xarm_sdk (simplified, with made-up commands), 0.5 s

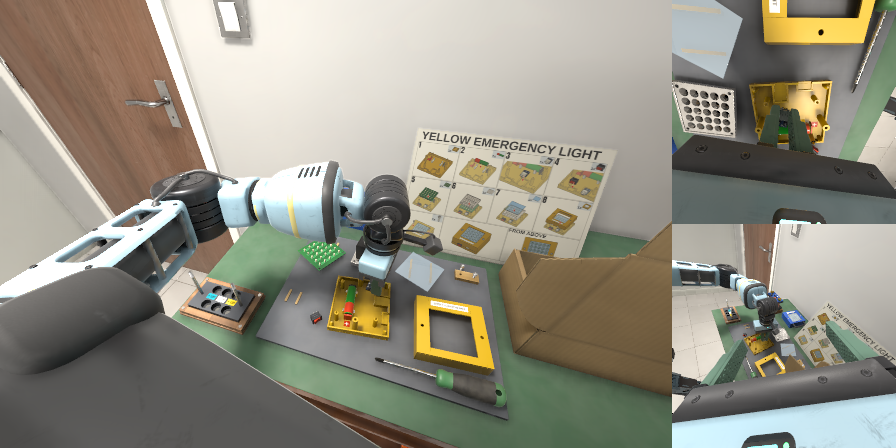R 376 -186 1349, 41 84 -35, 88 -25 41, 110. L 460 110 964, 1 -5 -100, -100 -2 0, 13. Base. Camera 130 39 1416, 67 35 -66, 46 -89 0
right.set_servo_cartesian([375.6, -185.7, 1349.4, 130.7, -57.3, 118.3])
right.set_gripper_position(850)
left.set_servo_cartesian([459.9, 109.8, 964.0, -179.7, -2.7, -88.6])
left.set_gripper_position(103)
base.move(0.0, 0.0, 0.0)

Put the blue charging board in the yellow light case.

left.set_servo_cartesian([470.2, 91.2, 942.1, -179.6, -3.1, -73.4])
left.set_gripper_position(90)
